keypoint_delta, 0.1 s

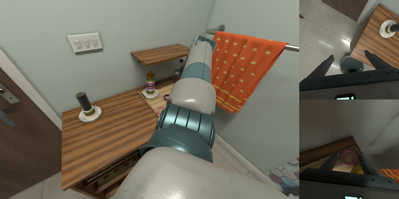R 286 562 968, 1 77 64, 100 0 -2, 79. L -493 298 156, 0 100 0, 40 0 92, 128. Base. Head -66 41. Camera 604, 0 66 75, 100 0 0

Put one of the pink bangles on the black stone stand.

R501516502500500500500500500 L500500501 B500500500
